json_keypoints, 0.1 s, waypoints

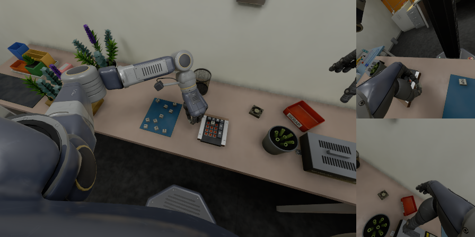R 517 -314 1164, 0 0 -100, 100 0 0, 96, tips 15 -12 123, 21 106 124, 4 106 125, -13 107 122, -28 104 102. L 422 64 924, 0 0 -100, 67 74 -1, 4, tips 15 -32 125, 16 -59 126, 6 -44 70, -10 -41 62, -21 -40 56. Base. Head 17 59. Camera 99 20 1468, 49 15 -86, 30 -95 0
{"right": {"points": [517.0, -313.8, 1284.0, 458.7, -313.6, 1164.1, 574.7, -313.7, 1163.9], "thumb": [14.9, -12.0, 123.1], "index": [21.1, 105.6, 124.2], "middle": [3.9, 106.3, 125.3], "ring": [-12.6, 106.7, 121.6], "little": [-28.2, 104.3, 102.2]}, "left": {"points": [422.2, 65.0, 1044.2, 429.6, 73.3, 924.1, 413.6, 55.5, 924.3], "thumb": [14.8, -32.3, 124.7], "index": [16.1, -58.7, 125.9], "middle": [6.4, -43.9, 69.9], "ring": [-10.1, -41.0, 62.2], "little": [-21.0, -40.3, 56.2]}, "base": [0.0, 0.0, 0.000], "head": [0.303, 1.026]}

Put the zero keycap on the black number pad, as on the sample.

{"right": {"points": [516.8, -314.1, 1283.8, 458.7, -313.9, 1163.9, 574.7, -314.0, 1163.7]}, "left": {"points": [414.7, 40.5, 1042.1, 423.3, 45.9, 922.2, 406.6, 34.9, 922.1], "thumb": [15.8, -37.7, 123.7], "index": [16.7, -54.0, 124.7], "middle": [6.4, -43.7, 70.5], "ring": [-10.2, -40.7, 62.6], "little": [-21.0, -39.2, 57.7]}, "base": [0.4, -0.6, 0.000], "head": [0.302, 1.025]}
